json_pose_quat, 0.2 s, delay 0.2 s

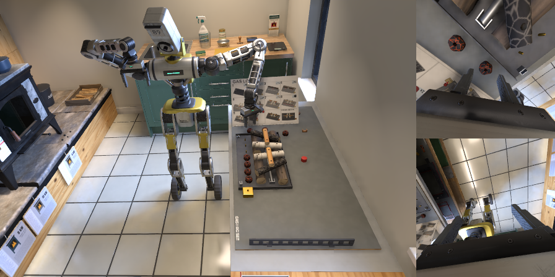R 303 -158 432, 0 0 -100, 0 -100 0, 110. L 193 438 75, 0 0 -100, 51 -86 0, 53. Base. Camera 1615 348 1037, -80 -10 -60, -6 99 -9
{"right": {"position": [0.303, -0.158, 0.432], "rotation": [0.000, -1.000, 0.000, 0.000], "gripper": 0.110}, "left": {"position": [0.193, 0.438, 0.075], "rotation": [0.001, -0.965, -0.264, 0.001], "gripper": 0.053}, "base": [0.000, 0.000, 0.000]}

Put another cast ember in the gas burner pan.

{"right": {"position": [0.303, -0.157, 0.431]}, "left": {"position": [0.193, 0.439, 0.029], "rotation": [0.001, -0.965, -0.263, 0.000]}}
